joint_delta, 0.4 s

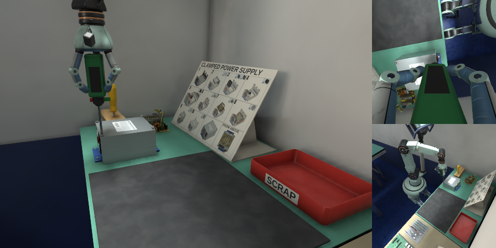R joints -31 -13 114 -7 69 -107, 294 150 222, -1 -1 -100, -77 64 0, 40, tips 0 -26 145, 26 17 145, -22 14 145. Torso joints 93. Base. Camera 247 -522 330, 39 87 -31, 91 -41 1

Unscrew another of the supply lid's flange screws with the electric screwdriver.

R502504508500489500485t500529485i464478477m533481477 B500500500
